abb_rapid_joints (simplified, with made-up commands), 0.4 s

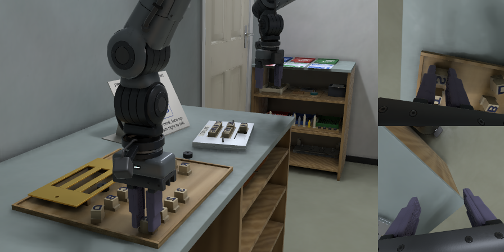R joints 33 70 -72 127 -69 -35 -7, 249 -309 113, 0 0 -100, -59 -81 0, 74. L joints 59 86 -119 88 -30 0 3, 221 603 30, 0 0 -100, 100 1 0, 21. Torso joints 578. Base. Camera -116 1145 382, 41 -87 -28, -91 -42 -1
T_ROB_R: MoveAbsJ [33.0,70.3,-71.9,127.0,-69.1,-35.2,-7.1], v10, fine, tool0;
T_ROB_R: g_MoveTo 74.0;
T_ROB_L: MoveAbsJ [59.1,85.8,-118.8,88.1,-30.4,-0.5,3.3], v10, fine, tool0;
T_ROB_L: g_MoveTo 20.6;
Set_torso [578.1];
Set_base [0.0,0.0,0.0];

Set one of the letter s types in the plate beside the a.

T_ROB_R: MoveAbsJ [33.0,70.2,-71.9,127.0,-69.1,-35.2,-7.1], v10, fine, tool0;
T_ROB_L: MoveAbsJ [60.5,88.2,-117.4,90.5,-33.2,-1.3,2.5], v30, fine, tool0;
T_ROB_L: g_MoveTo 12.9;
Set_base [-0.1,0.1,0.0];
